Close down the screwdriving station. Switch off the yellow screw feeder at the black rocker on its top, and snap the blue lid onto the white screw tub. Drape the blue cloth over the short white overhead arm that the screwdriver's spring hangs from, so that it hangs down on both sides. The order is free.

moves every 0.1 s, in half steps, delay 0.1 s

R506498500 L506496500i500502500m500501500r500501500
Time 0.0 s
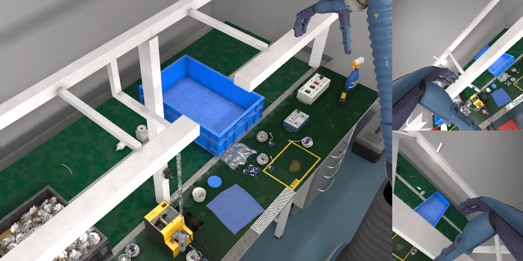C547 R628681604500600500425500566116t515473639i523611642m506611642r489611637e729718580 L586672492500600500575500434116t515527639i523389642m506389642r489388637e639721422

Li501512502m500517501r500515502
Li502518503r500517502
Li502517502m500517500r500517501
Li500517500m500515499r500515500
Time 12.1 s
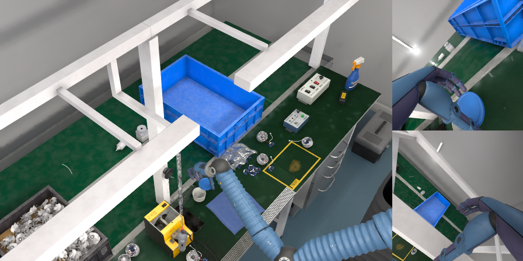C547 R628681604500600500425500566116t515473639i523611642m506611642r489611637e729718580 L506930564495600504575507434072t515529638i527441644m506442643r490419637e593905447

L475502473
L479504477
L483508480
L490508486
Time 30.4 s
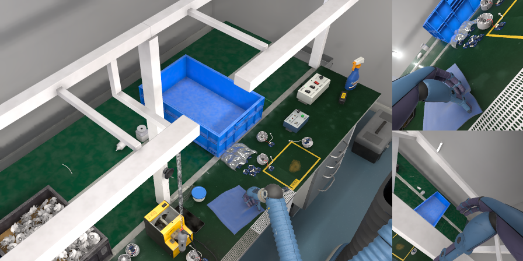C547 R628681604500600500425500566116t515473639i523611642m506611642r489611637e729718580 L572944539502600498564497423030t515485644i524440643m506440642r490443637e611912403

Li499507499m500506500r500505500
Li500507499m500505500r500505500
Li500506499m500506499r500505500
Li500505500m500506500r500505500
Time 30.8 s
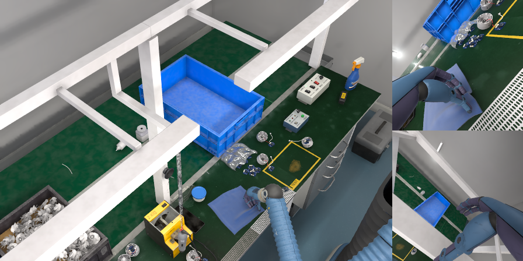C547 R628681604500600500425500566116t515473639i523611642m506611642r489611637e729718580 L572944539502600498564497423023t515485644i523447642m506446642r490449637e611912403

Li500505500m500505500r500505500
Li500505500m500505500r500505500
Li500506500m500506500r500505500
Li500506500m500506500
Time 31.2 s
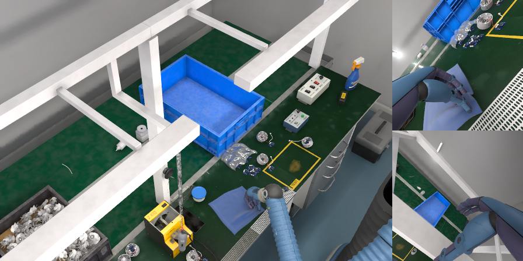C547 R628681604500600500425500566116t515473639i523611642m506611642r489611637e729718580 L572944539502600498564497423017t515485644i523453643m506452643r490456638e611912403

Li499504499m499503499
Lt501489501i498505497m499503498
Lt501479501i497508496m499505497
L502502500t502472500i497510495m500506497
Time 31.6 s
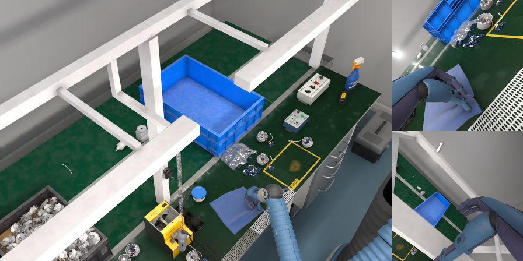C547 R628681604500600500425500566116t515473639i523611642m506611642r489611637e729718580 L572944538502600498564497423009t514482645i522460641m506457641r490458638e611912403

Li497509495m500505497
Lt502474499m500505497
Li497509495
Lt502474499i498510495
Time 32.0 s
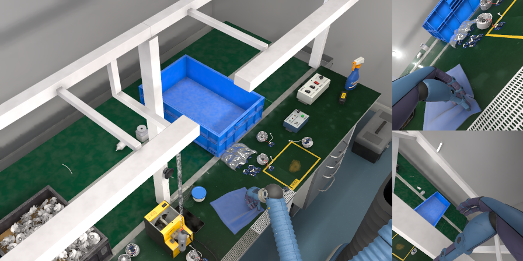C547 R628681604500600500425500566116t515473639i523611642m506611642r489611637e729718580 L572944538502600497564496423006t514480644i521460641m506459640r490458638e611912403

L500500502
L500490502
L498480504t502474499m499505498
L496468506t501475499i497511495m499506498
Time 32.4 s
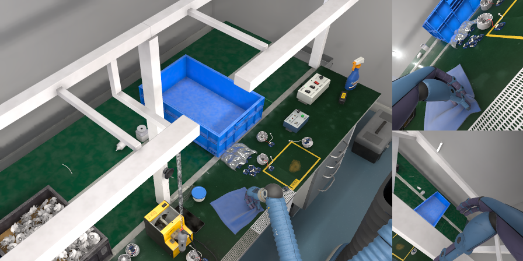C547 R628681604500600500425500566116t515473639i523611642m506611642r489611637e729718580 L572944538502600497564497423004t515478645i522459641m506459641r490458638e611912403

L494456508t501475499i496512494
L492446506m500507497
L490440504t502475499
L484432504
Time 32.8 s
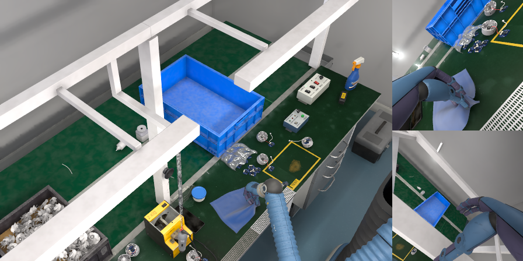C547 R628681604500600500425500566116t515473639i523611642m506611642r489611637e729718580 L569933540502600498564497423003t513476645i520458642m505459642r490458638e607909406

L480426503500500502500t503476498i498514493
L478418501500496504500
L474410497502490508500
L470402495502484516500
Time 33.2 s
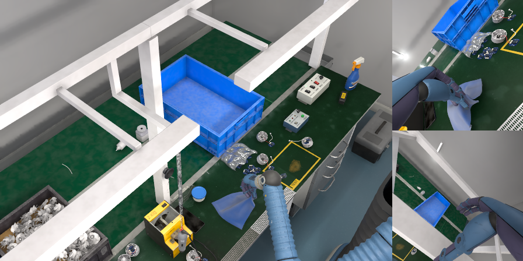C547 R628681604500600500425500566116t515473639i523611642m506611642r489611637e729718580 L564917540499600499567500425003t512476644i517458642m505459642r490458638e602904409

L468398491503478522500
L466398489505476524500
L464398487505476524500
L460398485505474524500
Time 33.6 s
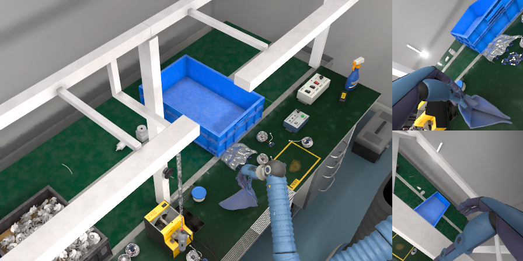C547 R628681604500600500425500566116t515473639i523611642m506611642r489611637e729718580 L555896538483598500577514438003t511476644i517458642m505459642r490458638e597899412

L460398485505474524500
L462398485503476526500
L462398485503476526500
L462398485505474526500e475468525
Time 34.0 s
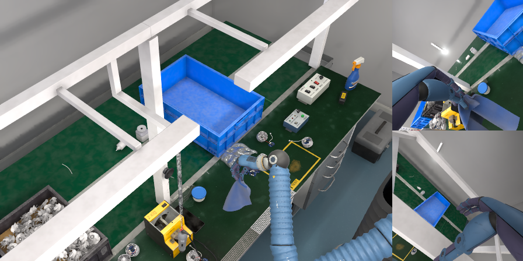C547 R628681604500600500425500566116t515473639i523611642m506611642r489611637e729718580 L545874534466594498583530453003t511476644i517458642m505458643r490458638e591893418

L460400487505474524500e473464527
L460400487503474524500
L460400487503474526500
L460400487505476526500
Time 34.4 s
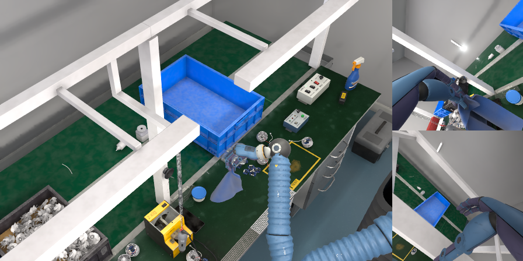C547 R628681604500600500425500566116t515473639i523611642m506611642r489611637e729718580 L535853531450587493584546471003t510476644i517458642m505458643r490458638e585885424

L460400485505476526500
L460400485505474526500e477460531
L460400487505474524500e477458531
L460400487505474524500e479458533
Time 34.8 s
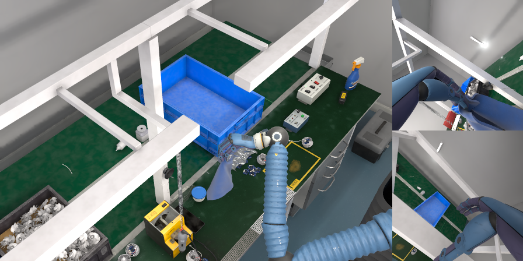C547 R628681604500600500425500566116t515473639i523611642m506611642r489611637e729718580 L524832527438577486578561488003t510475644i517458642m505458643r490458638e580876432

L460400487503476526500
L458400487503476526500
L458402487505474526500
L458402487505474526500e485456534
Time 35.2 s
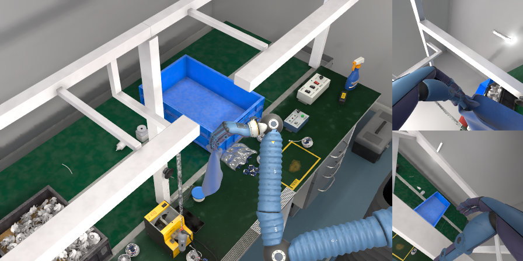C547 R628681604500600500425500566116t515473639i523611642m506611642r489611637e729718580 L515814524430567477569573502003t510475644i517458642m505458643r490458638e577869437

L458400487505476526500e485452530
L460398487505476526500e487454534
L462400489505476526500e487452538
L464398489503476524500
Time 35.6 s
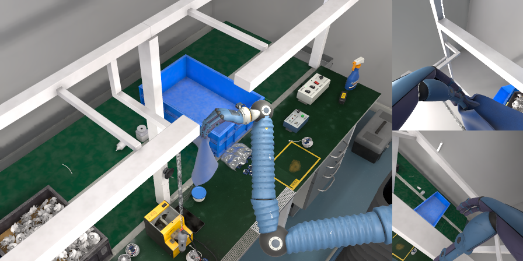C547 R628681604500600500425500566116t515473639i523611642m506611642r489611637e730718580 L505793521424555465553583516003t509475644i517458642m505457643r490458638e574859445

L464398487501480522500
L468398487498486516500
L472402487496492512500e495450522
L476406489496496510500e496450514
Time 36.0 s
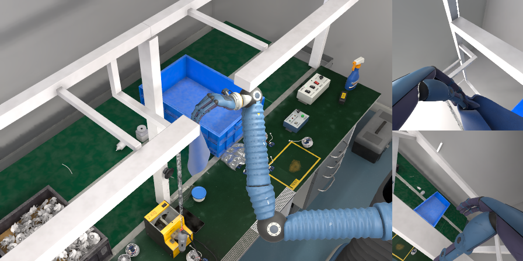C547 R628681604500600500425500566116t515473639i523611642m506611642r489611637e729718580 L496769517423544454538590522003t509475644i517458642m505457643r490458638e571845455

Re486506498 L478412489496496508500e496452516
L482418488496496506500e498460518
L482426490496498506500e498462518
L486430492496498508500e500466512
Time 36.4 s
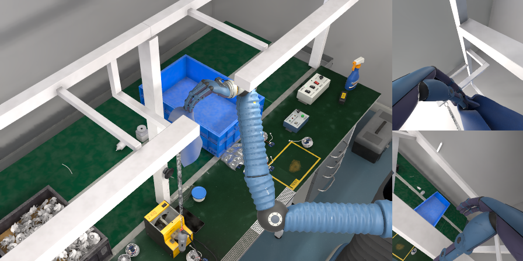C547 R628681604500600500425500566116t515473639i523611642m506611642r489611637e729718580 L491752515423540451534592521003t509475644i517458642m505457643r490458638e570834458

L490436492496498506500t507477499e500466514
L494442494498498506500e500468516
L496448494498498506500
L496454496498498504500
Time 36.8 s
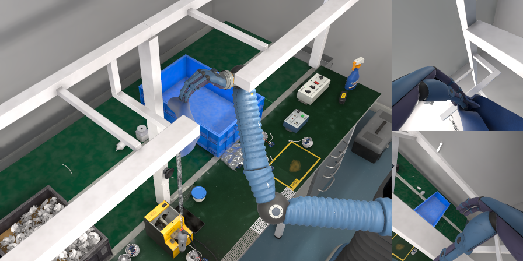C547 R628681604500600500425500566116t515473639i523611642m506611642r489611637e730718580 L488740513422536448530593520003t509475644i517458642m505457644r490458638e571827461

L496464496498498502500
L500478498
L504488498
L506494500500500502500
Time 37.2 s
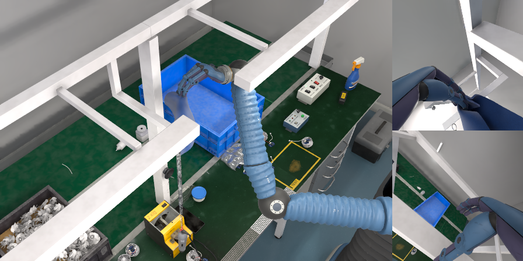C547 R628681604500600500425500566116t515473639i523611642m506611642r489611637e729718580 L487735512422535447529594519003t509475644i517458642m505457644r490458638e571824463

hold
hold
hold
hold
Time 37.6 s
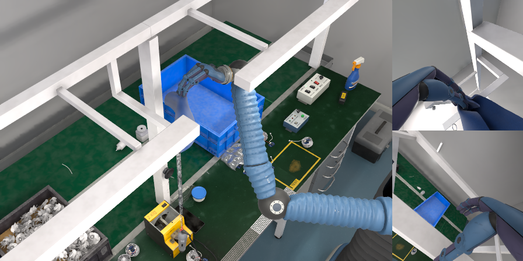C547 R628681604500600500425500566116t515473639i523611642m506611642r489611637e729718580 L487735512422534447529594519003t509475644i517458642m505457644r490458638e571824463

hold
hold
hold
hold
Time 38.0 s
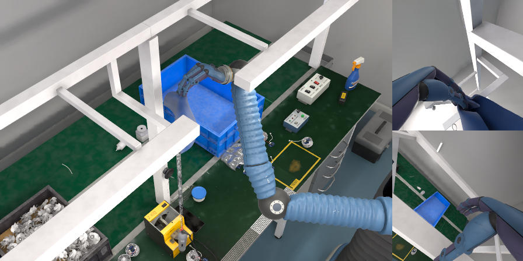C547 R628681604500600500425500566116t515473639i523611642m506611642r489611637e729718580 L487735512422534447529594519003t509475644i517458642m505457644r490458638e571824463

hold
hold
hold
hold
